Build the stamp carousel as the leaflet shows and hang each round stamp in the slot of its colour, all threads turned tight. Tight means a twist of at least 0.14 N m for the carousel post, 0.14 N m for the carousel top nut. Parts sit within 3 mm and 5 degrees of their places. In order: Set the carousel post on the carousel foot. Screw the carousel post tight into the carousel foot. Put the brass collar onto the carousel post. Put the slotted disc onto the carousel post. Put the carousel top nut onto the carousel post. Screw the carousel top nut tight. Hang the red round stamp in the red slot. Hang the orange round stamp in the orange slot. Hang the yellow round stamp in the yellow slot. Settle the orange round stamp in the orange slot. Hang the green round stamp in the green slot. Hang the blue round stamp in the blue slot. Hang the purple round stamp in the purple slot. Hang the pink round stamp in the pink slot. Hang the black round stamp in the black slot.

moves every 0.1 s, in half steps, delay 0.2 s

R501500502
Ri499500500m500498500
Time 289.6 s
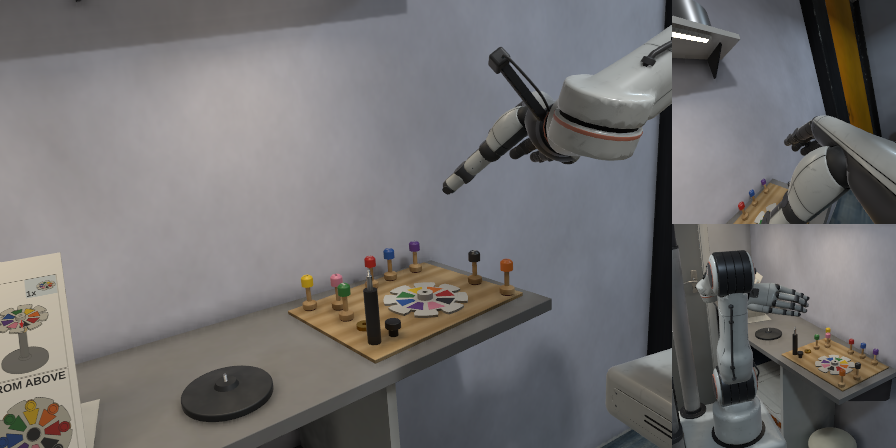C515 R554536465449553568563470571136t521485675i530648677m506649678r482650673l460647646e660479426

Ri497500500m500473498r500485502l500497502
R503498500i494500500m501437479r501441491l502469509
Ri493500499m502423446r502417458l509424494
Rm503446439r503430425l510414454
Rm502478457r502469435l506446436
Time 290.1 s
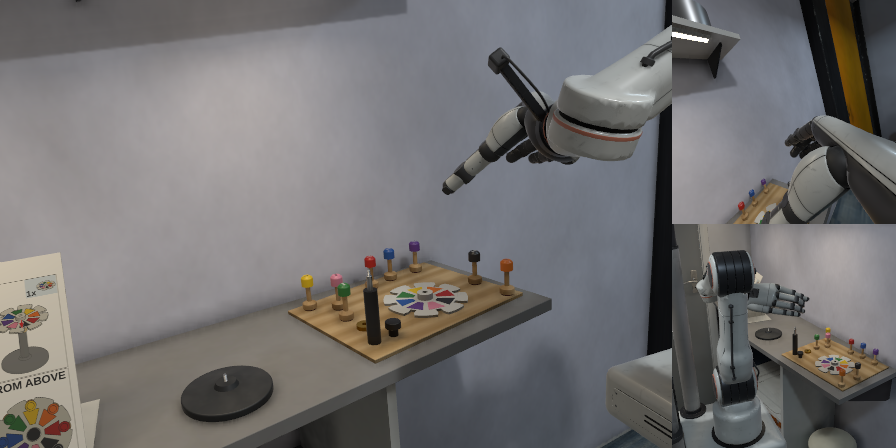C515 R554536465449553568563470571110t521484675i524647677m507584654r483588660l464608655e660479426

Rm501496484l501487452
Rm500499491r501500492l499502479
Rr501500497l501500495
Rl501500497 B500503502
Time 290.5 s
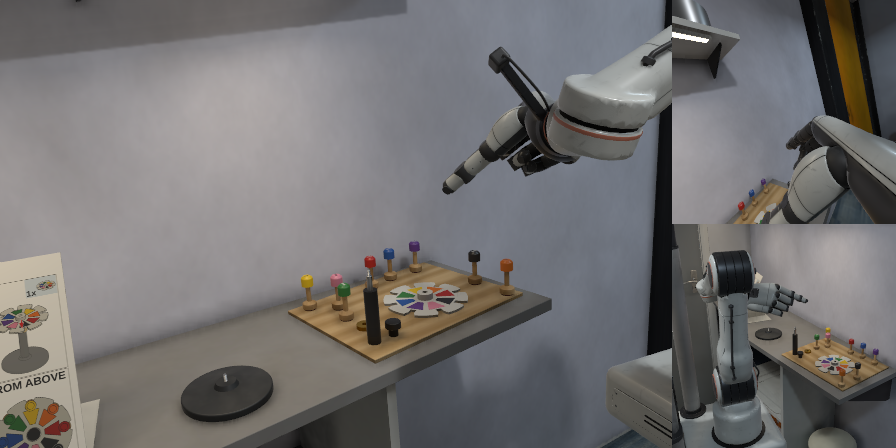C515 R554536465449553568563470571097t521484675i522643678m509562611r485557596l469555591e660479426

Rl501500497 B501512506
B502524512
B503536517
B503546522
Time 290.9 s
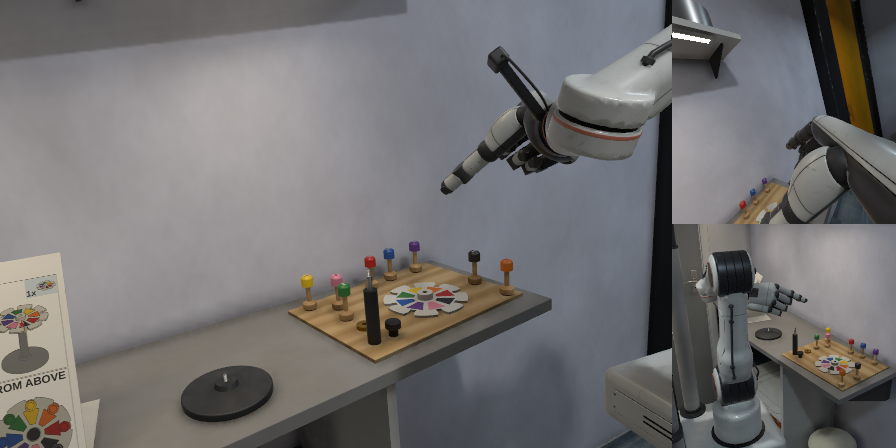C515 R550536463448553567562470572097t521484675i522643678m508562606r486557594l469555586e655479425

Rl501501500 B504553526
B504558529
B504562531
B504564532
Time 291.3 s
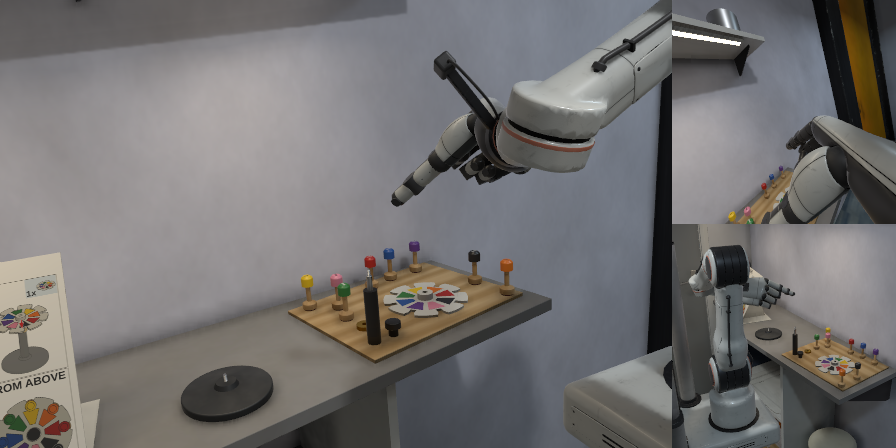C515 R526536450443553563557470577097t521484675i522643678m508562606r486557594l470555585e631479419

B504562531
B504558529
B503552526
B503544522
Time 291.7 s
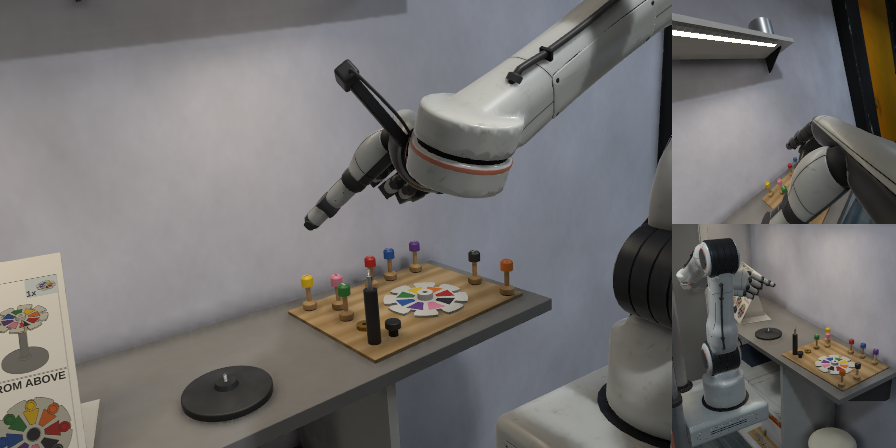C515 R495536430438553558549470581097t521484675i522643678m508562606r486557594l470556585e604479410

B503535517
B502523512
B501511506
hold
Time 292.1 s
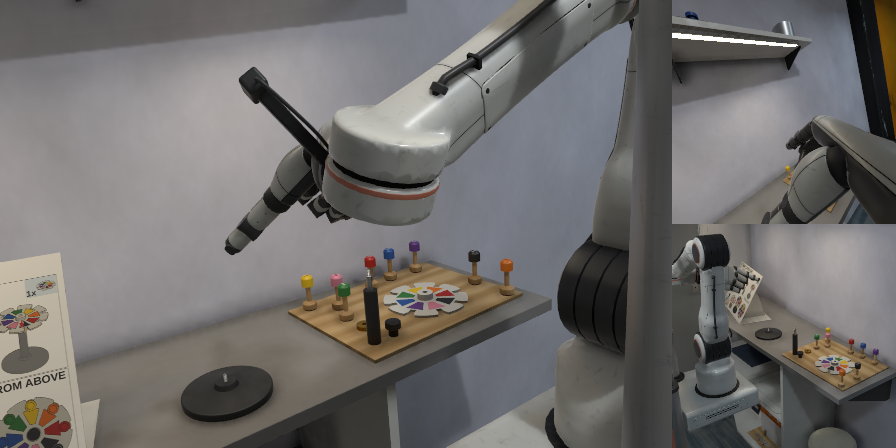C515 R477536416434553554545470584097t521484675i522643678m508562606r486557594l470556585e589479403

hold
hold
hold
R501502502
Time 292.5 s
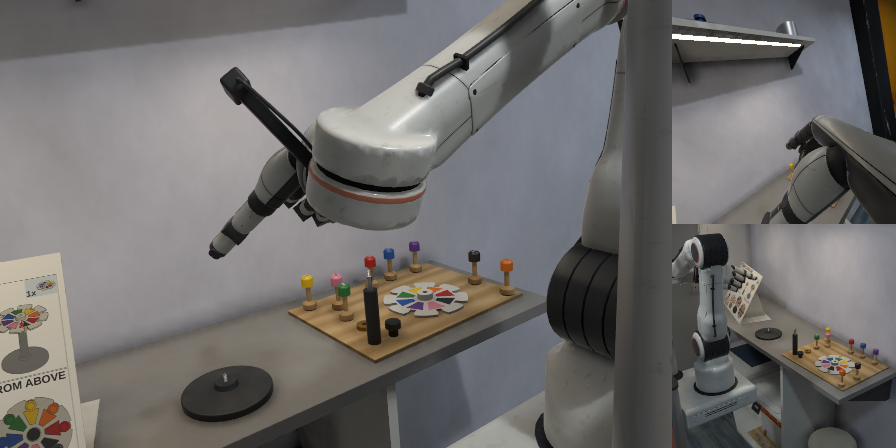C515 R476536415434553553544470585097t521484675i522643678m508562606r486557594l470556585e588479403

R503510503e500512500
R503524501e500526500
R501538502e499536498
R501548502e497538497
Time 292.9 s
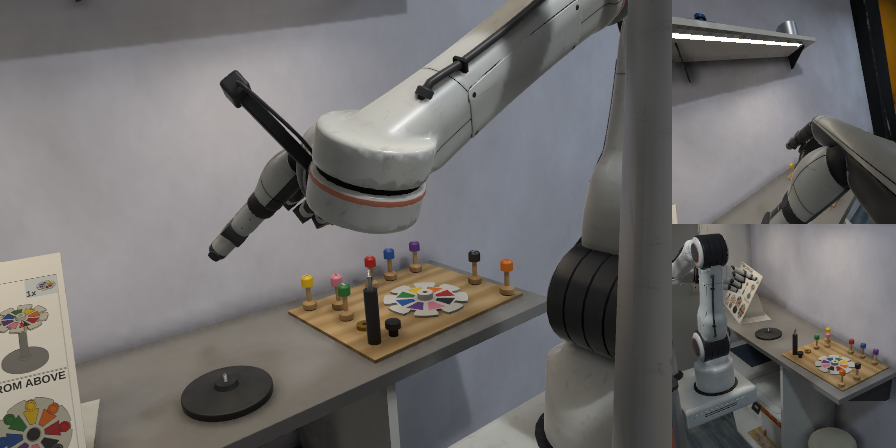C515 R475539415434553553544470585097t521484675i522643678m508562606r486557594l470556585e588482403

R503548501e497540497
R503540501e500540500
R501536502e503540501
R501538502e500540500
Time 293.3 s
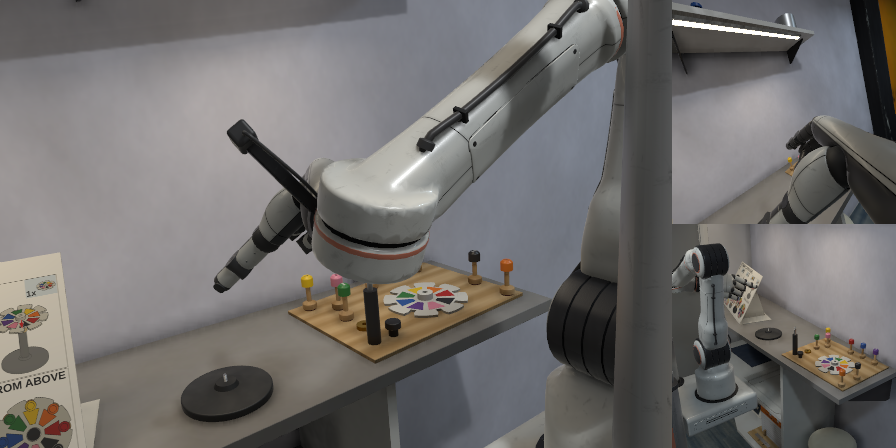C515 R475548415434553553544470585097t521484675i522643678m508562606r486557594l470556585e587490402

R503538501e500540500
R503538501e500540500
R501534502e503540501
R501524502e505540502
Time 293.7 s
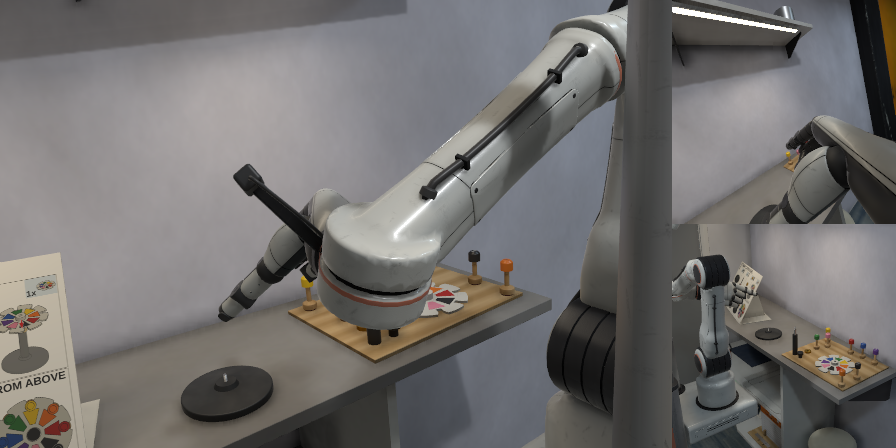C515 R475557415434553553544470585097t521484675i522643678m508562606r486557594l470556585e587499402

R501510502e505524502
hold
hold
R503500501
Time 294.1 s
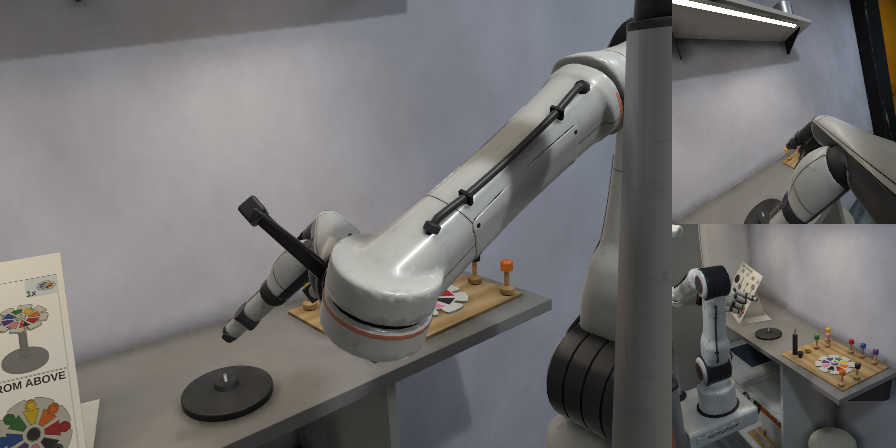C515 R475561415434553553544470585097t521484675i522643678m508562606r486557594l470556585e588505403

hold
E498500
R501500502 E482498
E452494
E418489
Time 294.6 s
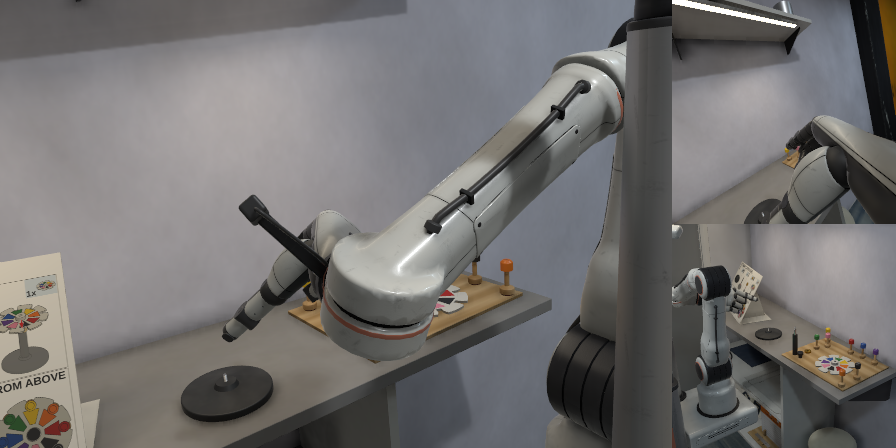C515 R475561415434553553544470585097t521484675i522643678m508562606r486557594l470556585e588505403

E392486
E381484
E386485
E409488
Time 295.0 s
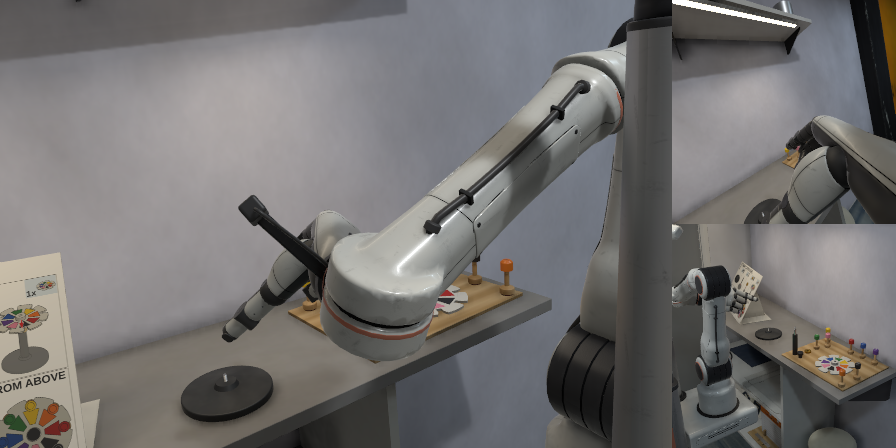C515 R475561415434553553544470585097t521484675i522643678m508562606r486557594l470556585e588505403

E444493
hold
hold
hold
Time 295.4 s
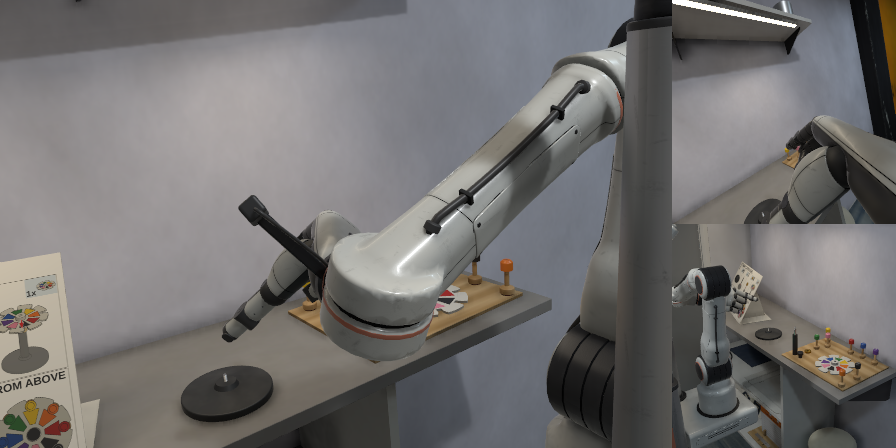C515 R475561415434553553544470585097t521484675i522643678m508562606r486557594l470556585e588505403

hold
hold
hold
R504494506495502491500t500503501i500499500
R508486512489504480500t500508501i500494500
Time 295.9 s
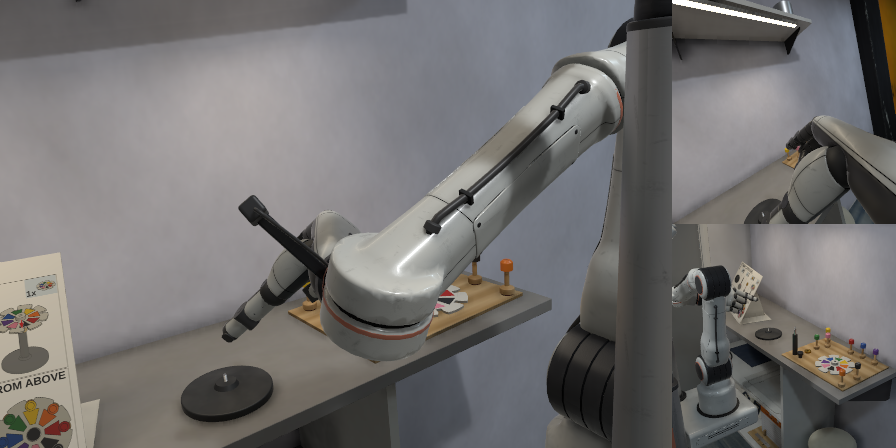C515 R475561415434553553544470585097t521484675i522643678m508562606r486557594l470556585e588505403

R512478518481502470500t500511501i500491499
R515470520474498460500t500512500i500492499
R521462516468492453500t500512500i500491499
R526458511464484452500t500513500i500488500
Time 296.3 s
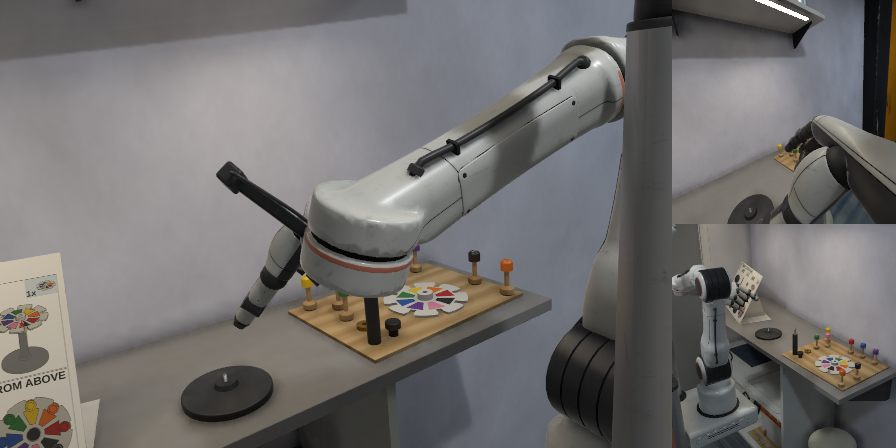C515 R479557418452577542536474590078t522498676i522632678m508562606r486557594l470556585e593506403

R529458508465476454500t500513500i500487500
R530458507466468457500t500512500i500487500
R533462505468462458500t500511500i500487500
R533470505471458461500t500511500i500488500
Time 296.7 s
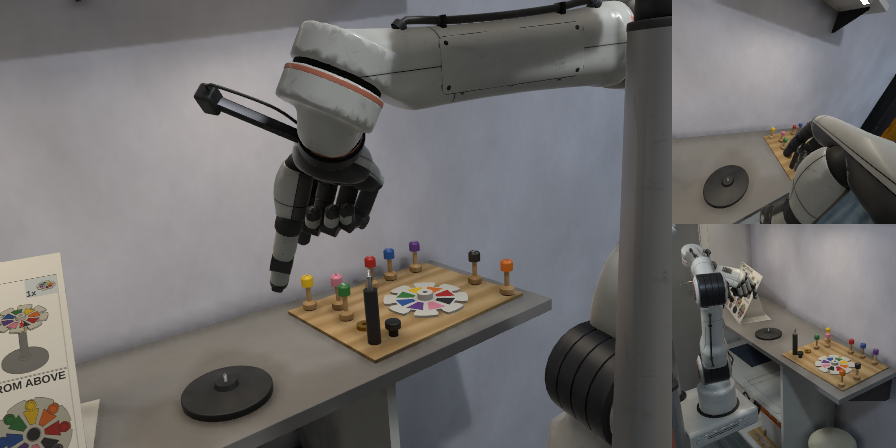C515 R486549417478597510509492599054t522514677i522615678m508562606r486557594l470556585e601508400

R529478508474454465500t500510500i500488500
R527484512475452467500t500510500i500489500
R527494518474450469500t500510500i499496500
R523502523475448472500t500510500i499496500
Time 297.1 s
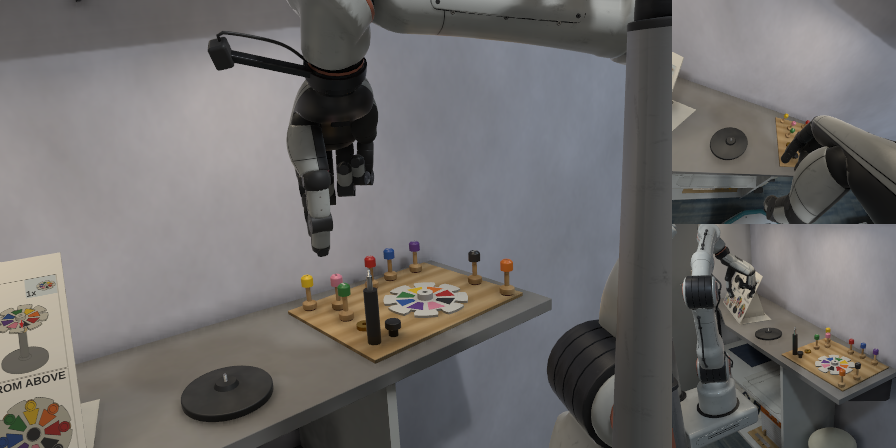C515 R494545417506599486475515596033t522527677i522601678m509562606r486557594l470556585e602508393

R522510529475446476500t500507499i500491498m500500498r500500499l500500499
R520516535478446481500t499500500i500498500m500500499r499500500l500499500
R519520546475444487500t500501500i500499500
R517524551475446493500t501514498i501489498m500500498r500501498l500500498
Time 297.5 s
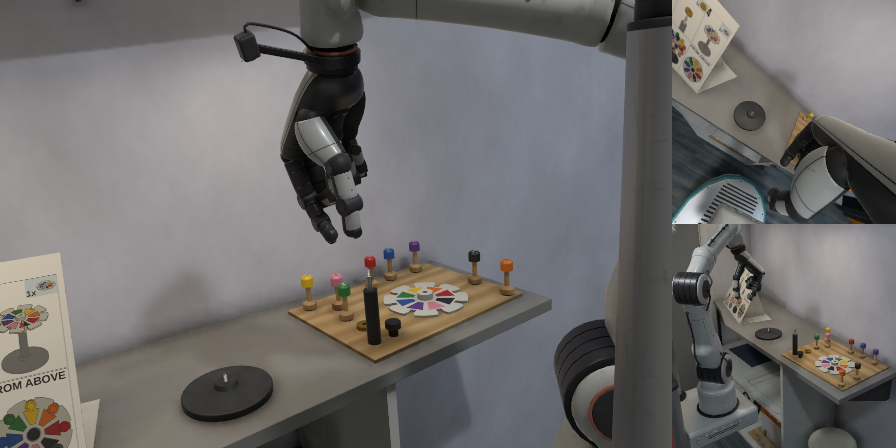C515 R500547423531592475443539572025t521533676i522597678m509561604r486557593l470555585e595506385

R516526557476446500500t500501500i499501500m500500501r500501500l500501500
R517526562480446506500t500498501r500500501
R518526569481446514500
R516524573485446520500l501500500
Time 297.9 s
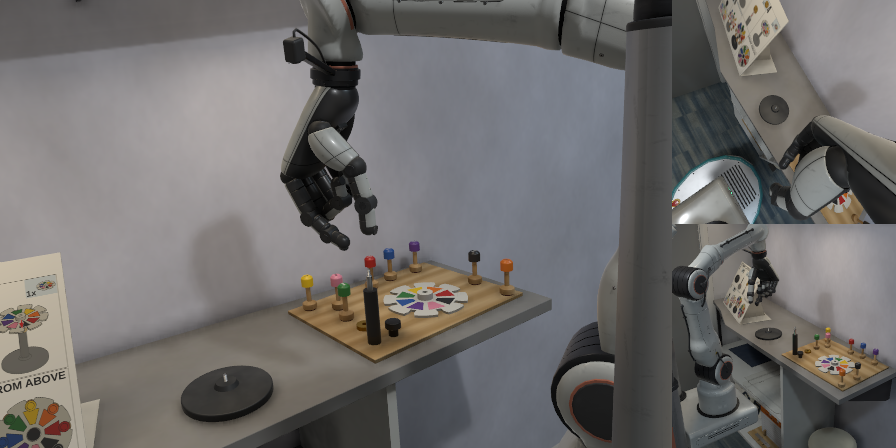C515 R503552434541587473422549539020t521537676i522596677m509561605r486557593l469556584e585504384

R516522579490448528500
R515522585496450535500
R515518590503452538500
R515514590510456542500
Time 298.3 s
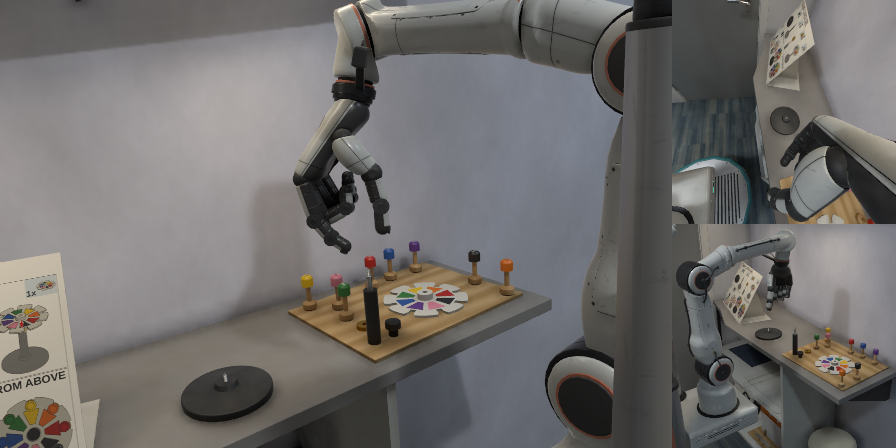C515 R505557452531593481405532500024t521535677i521598678m509562605r486557594l470556585e576503388

R515512585515462540500
R515516574518470534500
R511528551514482523500
R507540529510490513500
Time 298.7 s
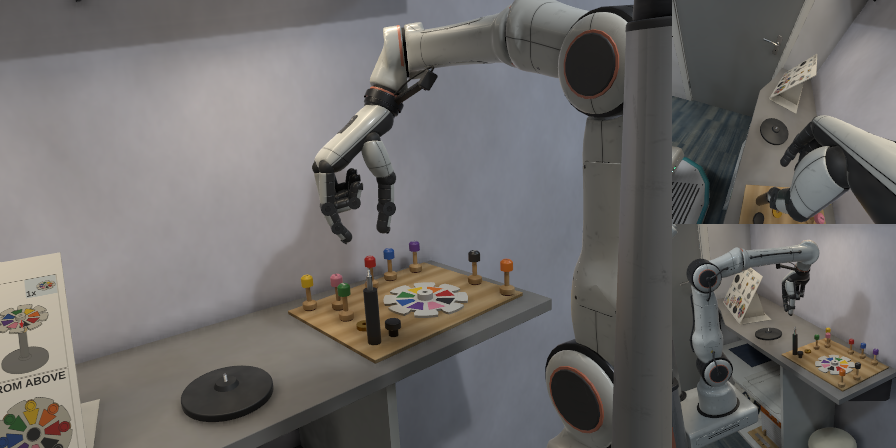C515 R506560472506600495404504473024t521535677i521598678m509562605r486557594l470556585e572503394

R504540511
R502534501
R501520498
hold
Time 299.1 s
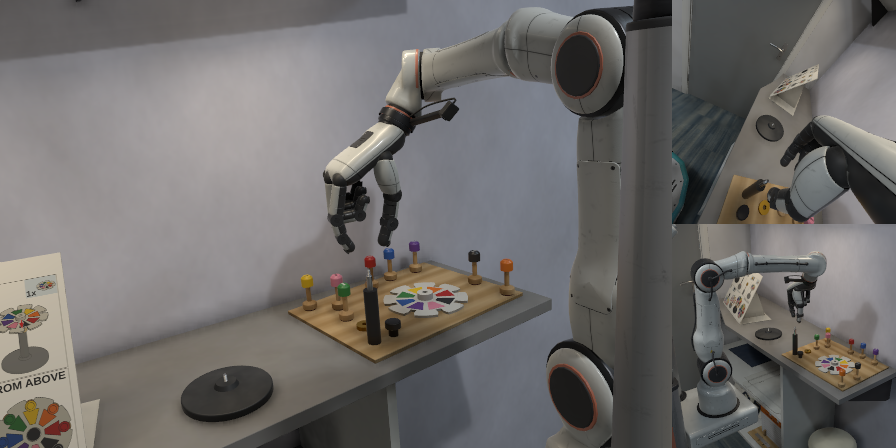C515 R507570476500600499405500469024t521535677i521598678m509562605r486557594l470556585e571503395

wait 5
R503498499
hold
hold
hold
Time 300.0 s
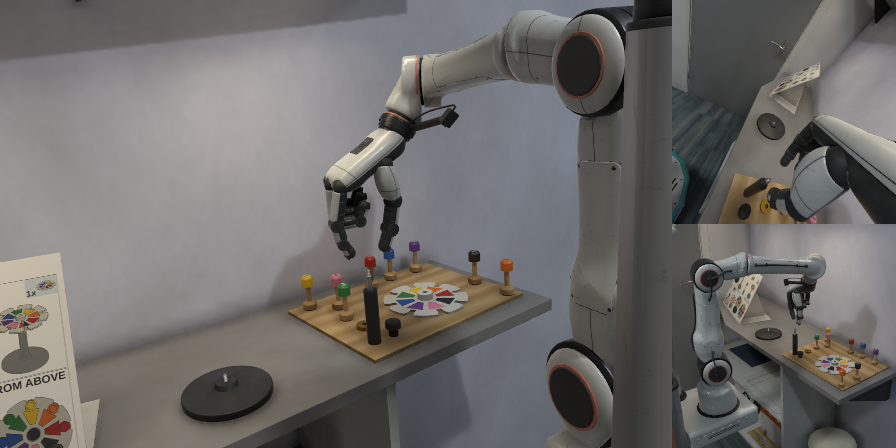C515 R507570476500600500405500469024t521535677i521598678m509562605r486557594l470556585e572503395

R500514496
R501532494
R501552494
R502566496
R501572498
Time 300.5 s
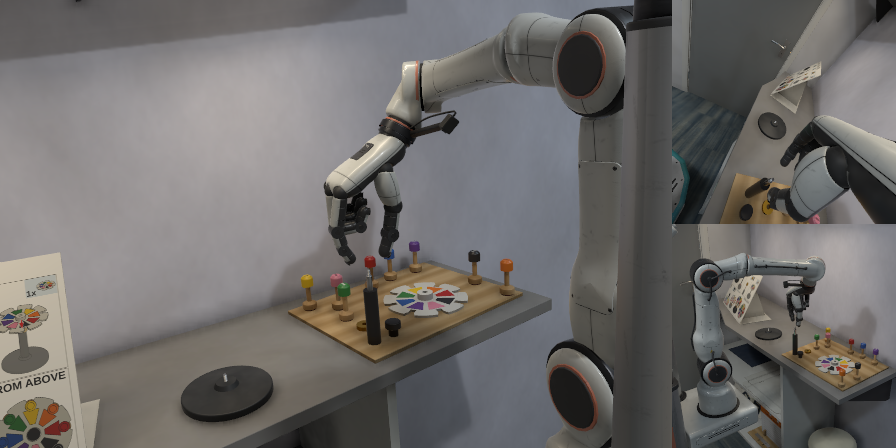C515 R507576475500600500405500469024t521535677i521598678m509562605r486557594l470556585e572503395

R501564498
R503548499
R502530501
R502512501
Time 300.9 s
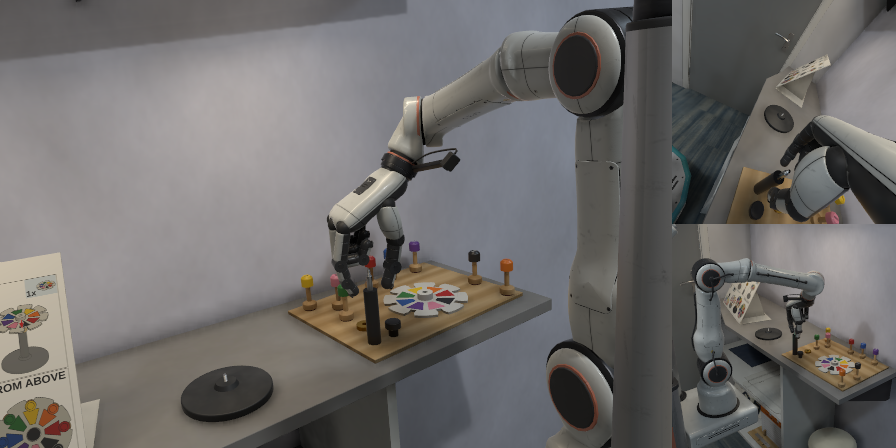C515 R507590475501600499405500469024t521535677i521598678m509562605r486557594l470556585e571503397

R501502498
hold
hold
Rt500505499i500498500
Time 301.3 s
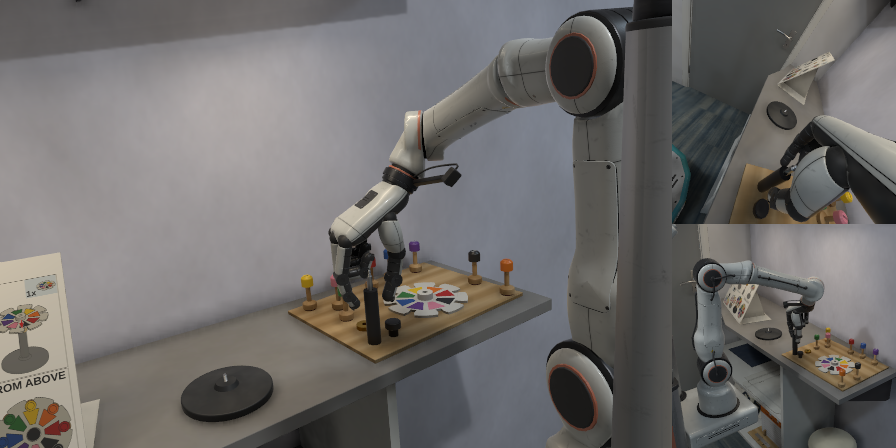C515 R507592475500600500405500469024t521535677i521598678m509562605r486557594l470556585e571503397

Rt500507499i500496500
Rt500506500
Ri500496500
Rt500503500i500496500
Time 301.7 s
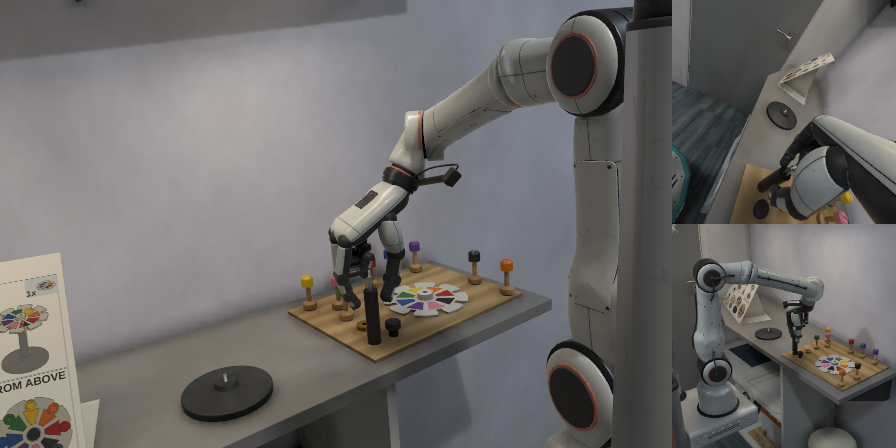C515 R507592475500600500405500469016t522541677i522595678m509561605r486557594l470556585e571503397

Rt500504500i500496500
Rt500504500i500496500
Rt500504500i500496500
Rt500504500i500495500
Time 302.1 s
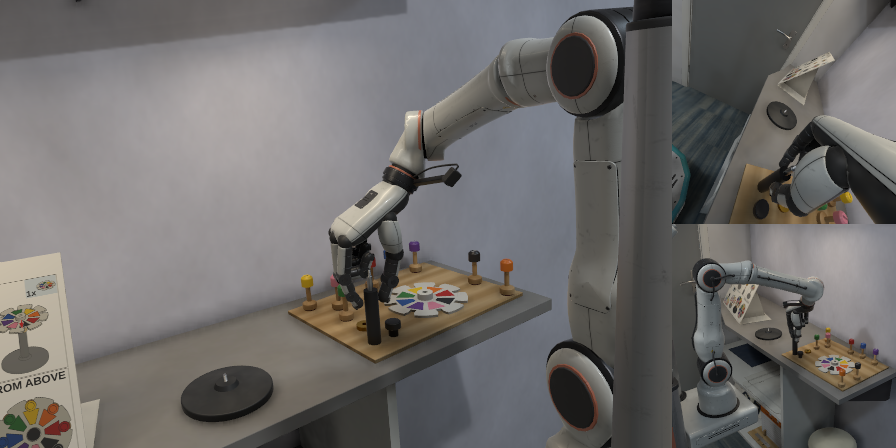C515 R507592475500600500405500469011t522544677i522591678m509561605r486557594l470556585e571503397

Rt499500500i500498500
Rt500504499i500496499m500500499r500500499
Rt501509497i501492497m500500496r500500496l500500496
R502496501t501513496i501489496m500500495l501500496
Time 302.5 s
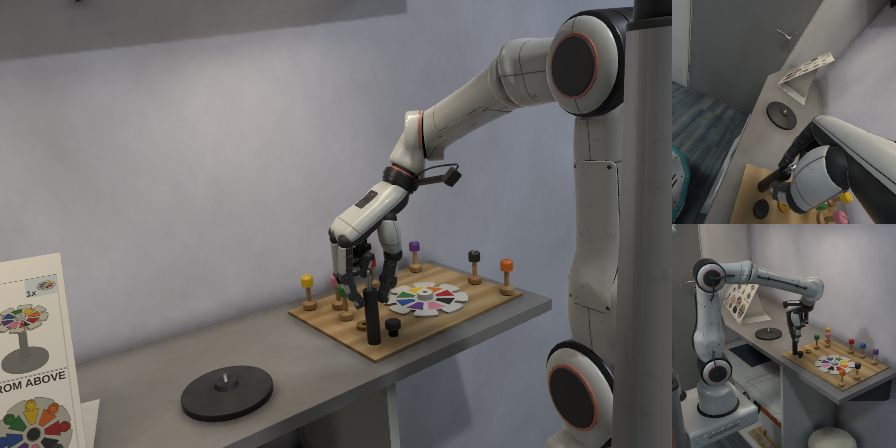C515 R507592475500600500405500469008t521546677i522589678m509561605r486557594l470556584e571503397

R502482501m500500495r500500496
R501468498500498500500t501512497i502489497m500500495r500500496l501501496
R495464496500496500500m500500496r500500496
R486470492500494500500m500500496r500501496l500501497
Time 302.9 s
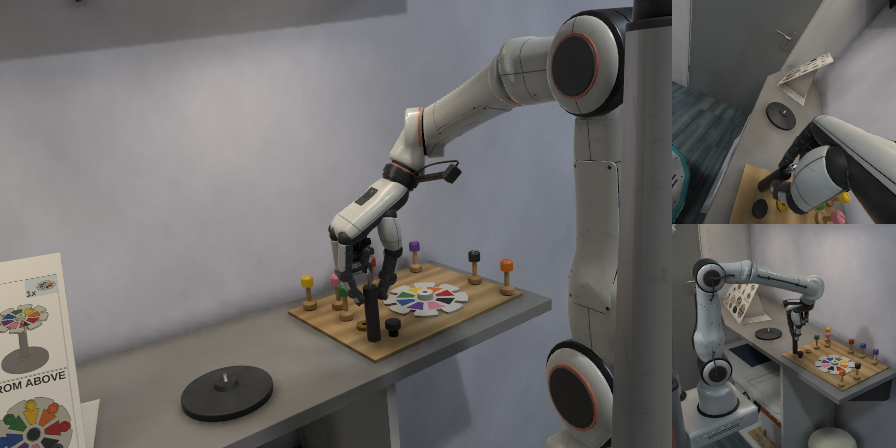C515 R507589475500600500405500469007t521547676i522588678m509562599r486557589l470556580e571503396

R466480483500484500500i501488497m500500496r500501496l500501497
R446488470500474500500
R427492462500466500500m500500496r500501496l500501497
R413492453497460501500
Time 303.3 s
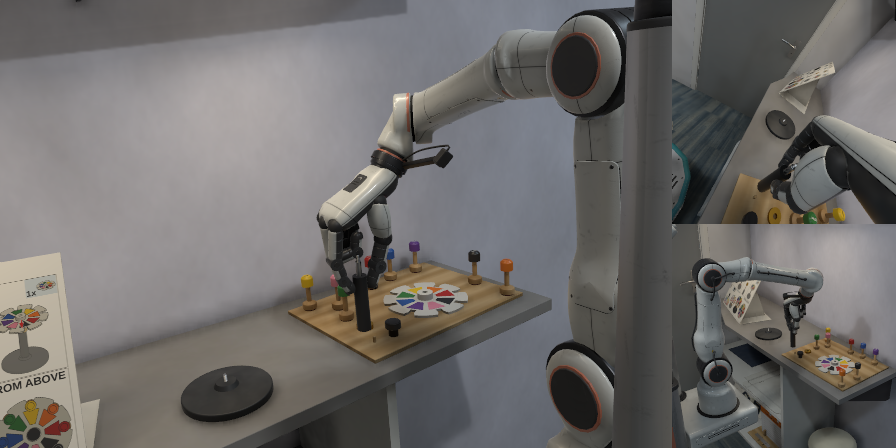C515 R500584471500600501409501458007t522547676i522588678m509562594r486557584l469558576e570503398

R406494450497458501500m500501497r500502497l500501497
R404492449499456502500
R407492448499458502500m500502498r499502499
R405492448499456502500
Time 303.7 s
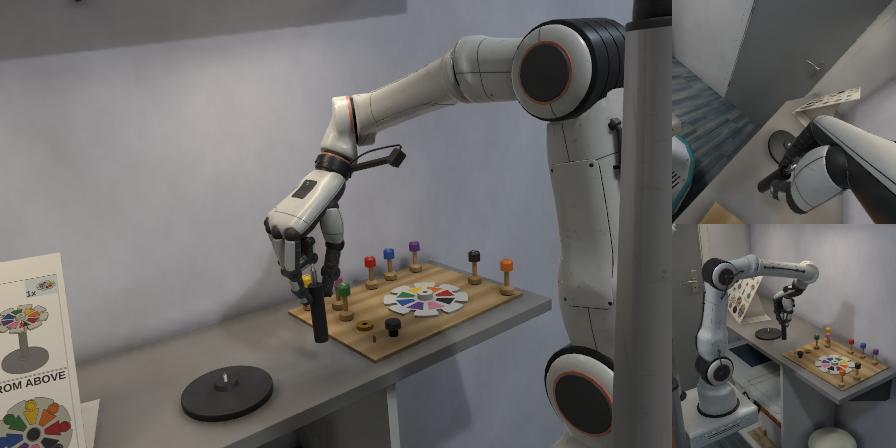C515 R477582459501600501431501428007t521547676i522588678m509563590r486559580l469559572e562504407

R404492449499456502500r499502499
R408492451497458503500
R419496456497462503500
R435500463499470502500
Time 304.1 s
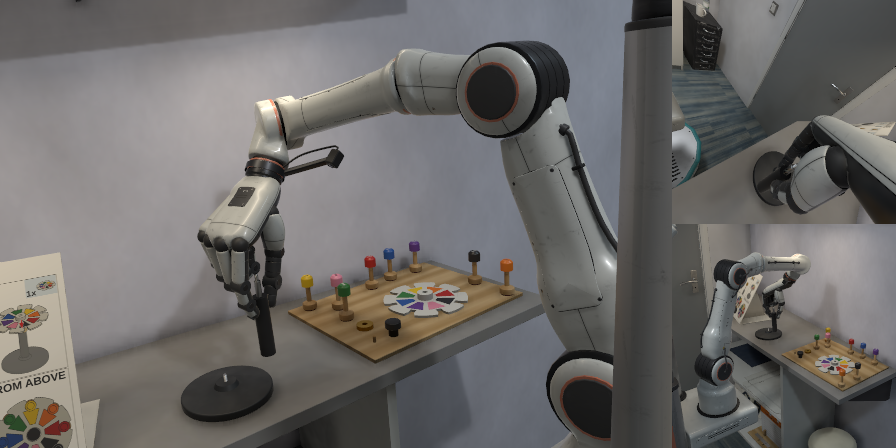C515 R458581449501600501455501411008t521547676i522588678m509564589r486561579l469559572e546509415

R458506475499480502500
R478510486498490504500
R493506495498496504500
hold
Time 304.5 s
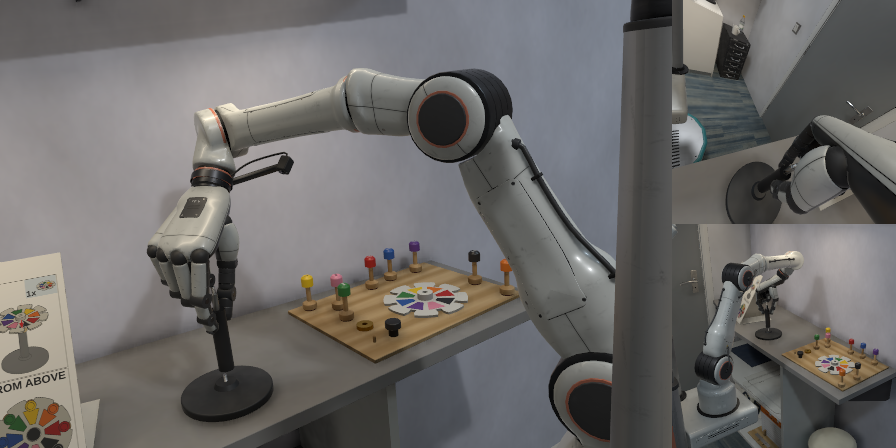C515 R447583443500600500471500404008t521547676i522588678m509564589r486561579l469559572e536514418

hold
hold
hold
hold
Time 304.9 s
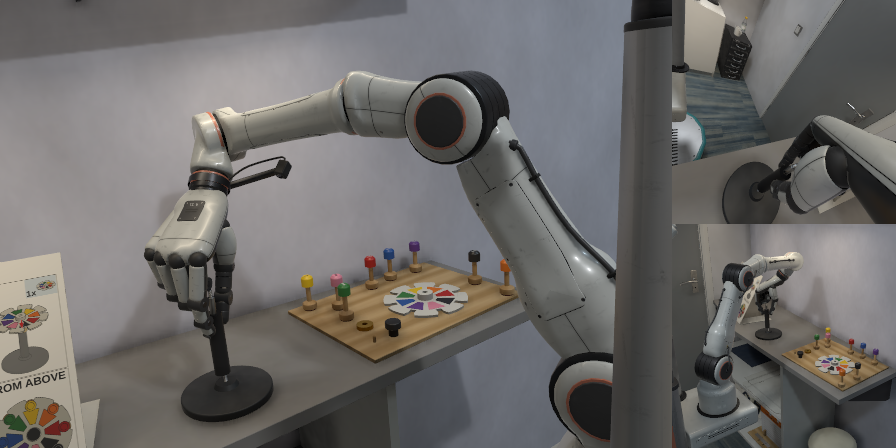C515 R447583443500600500471500404008t522547676i522588678m509564589r486561579l469559572e536514418

R504496500
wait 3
R505500504
R505502509
hold
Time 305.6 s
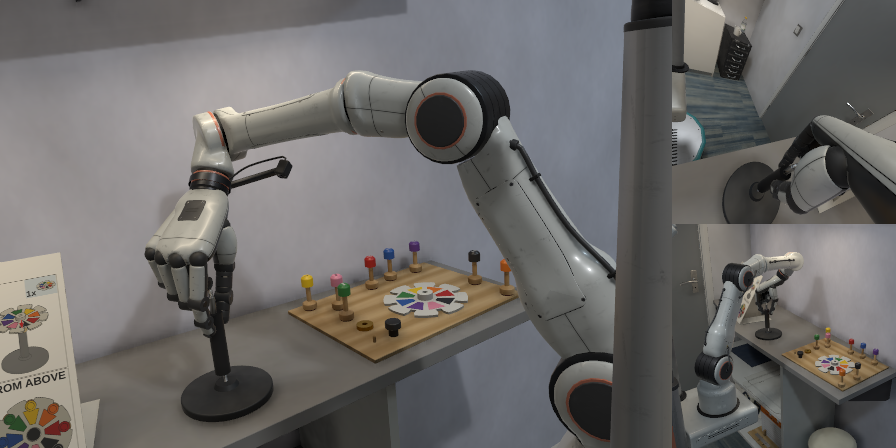C515 R447583444500600500471500404008t522547676i522588678m509564589r486561579l469559572e536514418

R504498502
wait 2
R503500499
R503502499
R503504499
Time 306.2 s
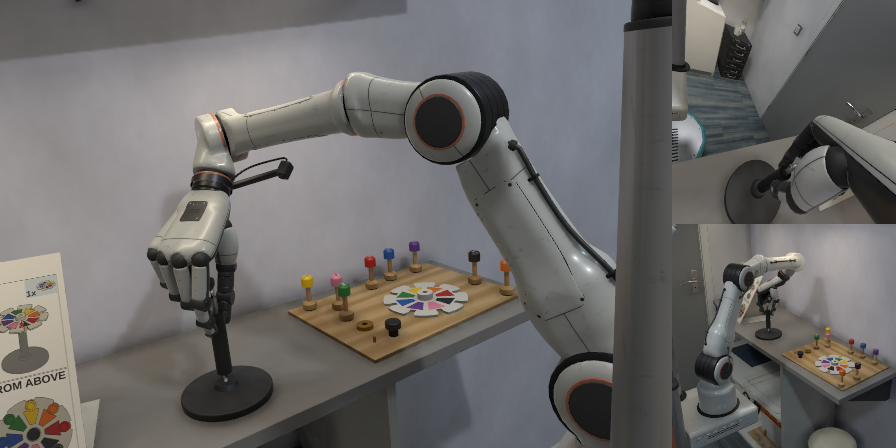C515 R447584445500600500471500404008t522547676i522588678m509564589r486561579l469559572e536514419

R504504500
R504504500
R503504499
hold
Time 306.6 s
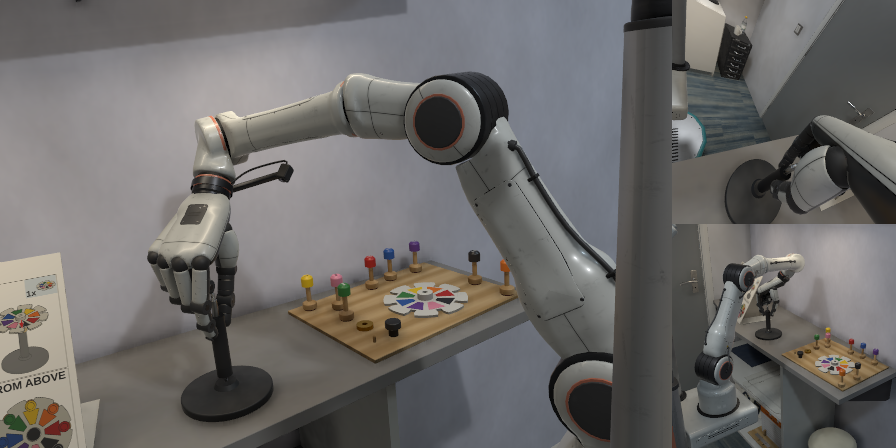C515 R448585445500600500471500404008t522547676i522588678m509564589r486561579l469559572e536515419

hold
hold
R504498500500502500500
R504502500
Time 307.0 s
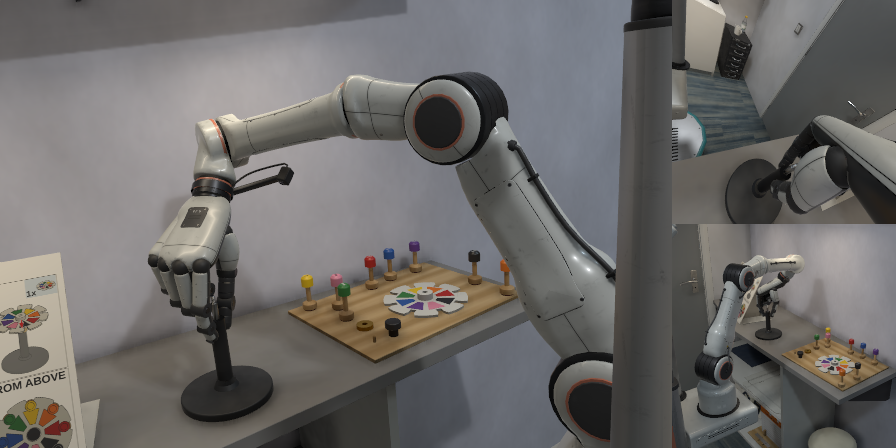C515 R447586445500600500471500404008t522547676i522588678m509564589r486561579l469559572e536515419

R503502499500504500500
R502502501500506500500
R504500500499514502500
R504498500499524502500
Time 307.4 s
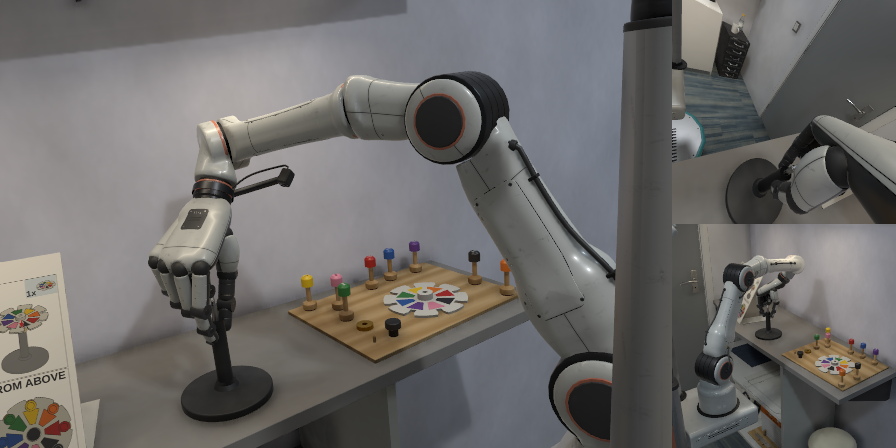C515 R447587445500600499467500406008t521547676i522588678m509564589r486561579l469559572e536514419

R504498500500538500500
R502498501502550501500
R504498500501554503500
R504498500501554503500
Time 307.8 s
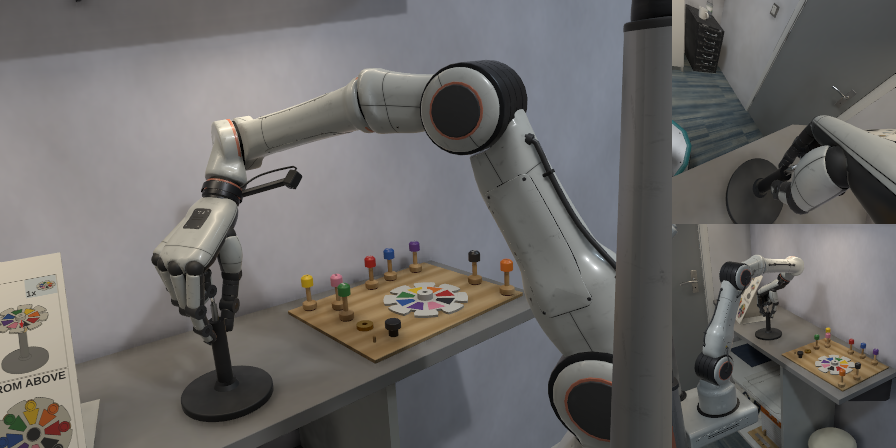C515 R447587445501600499439500421008t521547676i522588678m509564589r486561579l469559572e543510415

R504498502503554503500
R504496502503556503500
R504496502503556503500
R502498501504554502500
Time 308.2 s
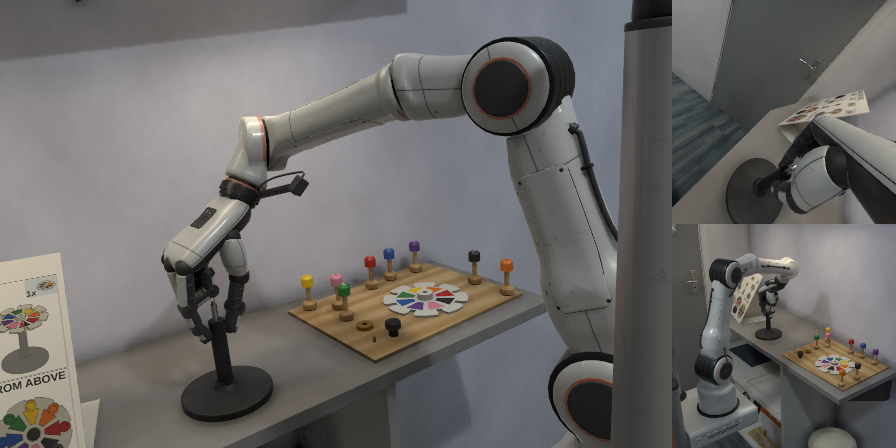C515 R447587445500600499415500447008t521547676i522588678m509564589r486561579l469559572e554506407

R504498502504542502500
R504498502503530503500
R504498502501516503500
hold
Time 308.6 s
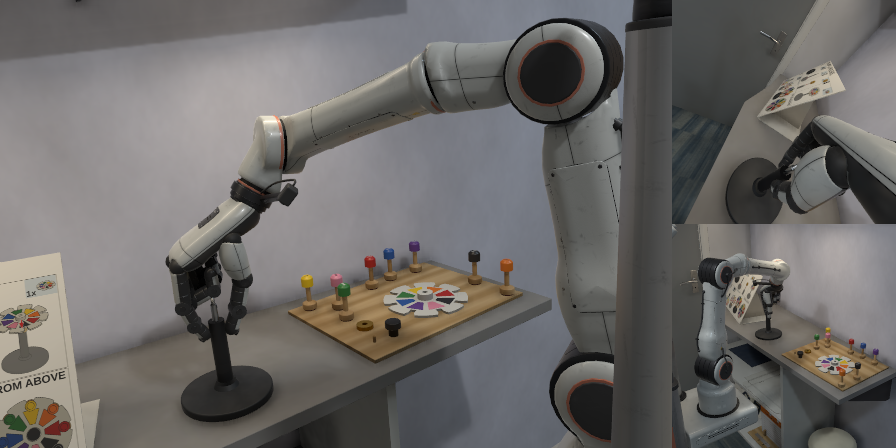C515 R447587445500600499402500478008t521547676i522588678m509564589r486561579l469559572e562503400

hold
R504498502502498501500t501509498i501491498
Rt500503499i500497499
R503498503500496500500t500499500i500501500
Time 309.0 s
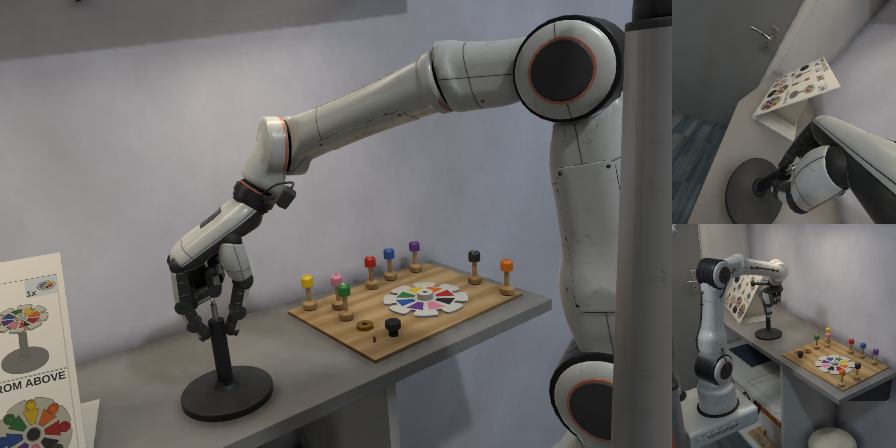C515 R448587445499600500402499480008t522547677i522588678m509564589r486561579l469559572e563503400

R501500503501492498500t500498500
R502500501502478495500t500498500i500501500
R500500500504460491500t500497500i500502500
R499502497506438487500t500493500i500505500m500499502r500499502l500499502
